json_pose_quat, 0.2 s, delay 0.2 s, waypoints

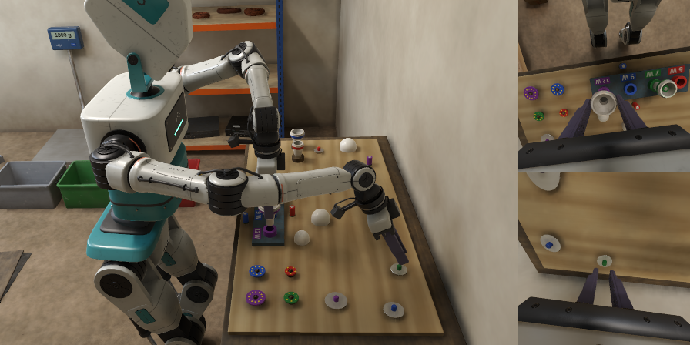R 743 -237 68, 46 0 -89, 0 100 0, 26. L 406 -123 121, 0 0 -100, -6 100 0, 59. Base. Camera 518 -1183 900, -11 84 -53, 99 10 -4
{"right": {"position": [0.743, -0.237, 0.068], "rotation": [0.239, 0.000, 0.971, -0.001], "gripper": 0.026}, "left": {"position": [0.406, -0.123, 0.121], "rotation": [0.001, -0.031, 1.000, 0.001], "gripper": 0.059}, "base": [0.000, 0.000, 0.000]}

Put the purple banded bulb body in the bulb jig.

{"right": {"position": [0.744, -0.237, 0.067], "rotation": [0.234, 0.000, 0.972, -0.002]}, "left": {"position": [0.406, -0.122, 0.119], "rotation": [-0.002, -0.031, 1.000, -0.002], "gripper": 0.056}}
